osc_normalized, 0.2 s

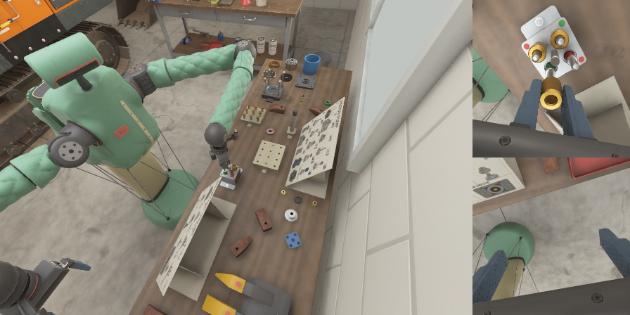R 507 -580 359, 0 0 -100, 0 -100 0, 110. L 630 33 159, 0 1 -100, 75 -67 0, 24. Base. Camera 968 -386 984, -30 48 -83, 90 42 -8

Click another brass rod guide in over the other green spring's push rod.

[0.000, 0.000, 0.000, 0.000, 0.000, 0.000, -1.00, -0.004, 0.002, -0.083, 0.000, 0.000, 0.000, 0.99, 0.000, 0.000, 0.000]
